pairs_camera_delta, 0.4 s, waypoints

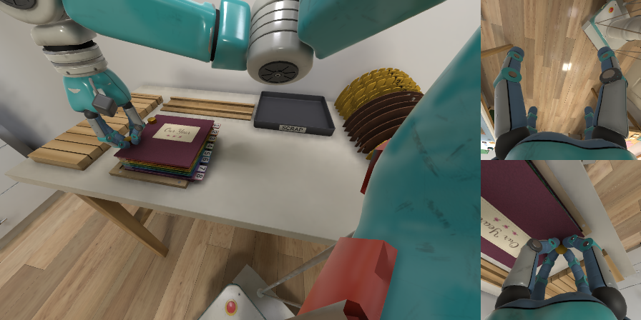R -226 -44 326, -1 69 72, -100 -8 6, 13, tips 0 -12 123, 13 0 123, 0 14 123, -13 0 124. L -518 90 -224, 0 70 72, 71 -50 50, 126, tips 0 73 123, 73 0 123, 0 -73 123, -73 0 123. Base. Head -45 46. Camera 249, 0 -70 -72

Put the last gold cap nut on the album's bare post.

R: position x=-1 y=+0 z=-1 rotation rx=+0.0 ry=+38.5 rz=+40.1 grip=-13 thumb thumb_x=+0 thumb_y=+8 thumb_z=-4 index index_x=-9 index_y=+1 index_z=-4 middle middle_x=+0 middle_y=-11 middle_z=-6 ring ring_x=+11 ring_y=+1 ring_z=-6 | L: position x=+0 y=+0 z=+0 | base forward=+0 left=+0 turn_left=+0.0 | head pan=+0.1 tilt=+0.0
